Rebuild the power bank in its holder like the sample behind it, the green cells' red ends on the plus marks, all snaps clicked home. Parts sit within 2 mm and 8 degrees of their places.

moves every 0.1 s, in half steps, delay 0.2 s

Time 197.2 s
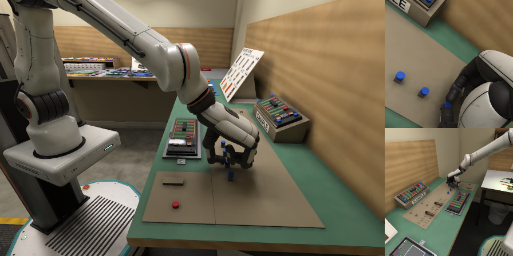C528 R525579345499600501600501496001t524549654i526580656m509562605r486557593l469556584e407473378

Rt501511496i501490496m500500495r500500496l501501496
Rm500500495r500500496l501501497
Rr500501496l501501497
Ri502489495m500500496r500501496l500501497
R502502496m500500496r499501496l500500497
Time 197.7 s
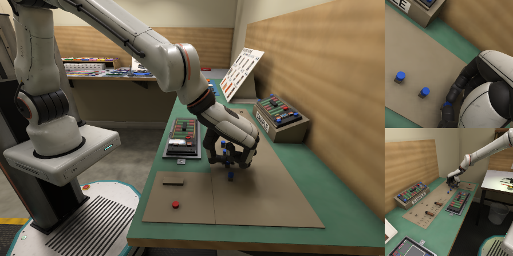C528 R525579345500600501600501496000t525551654i526580656m509561597r486557587l470558578e407473378

R502498496m500500496r499501496l500501497
R500496497m500501496r499501497l500501497
hold
Ri502490494m500502498r500502498
hold
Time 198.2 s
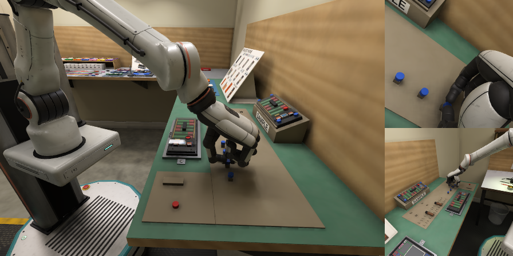C528 R526579345500600501600501496000t524551654i526579657m509561591r486559581l469559574e407473378

hold
R500492497
R500480497
R499464498
R488458505
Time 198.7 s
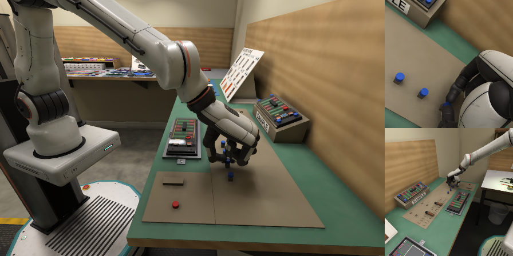C528 R525578345499600501600501496000t524551654i526579656m509563589r486560580l469559573e406473378

R458466522
R426486539501496502500
R410500549
R409512547500496503500
R431524536
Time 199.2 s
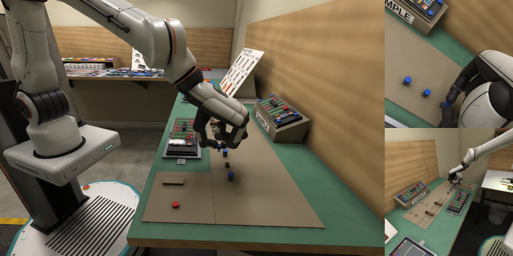C528 R514568351500600501600500498000t524551654i526579656m509563589r486560580l469559573e391467385

R455532522501498502500
R478526511
hold
hold
hold
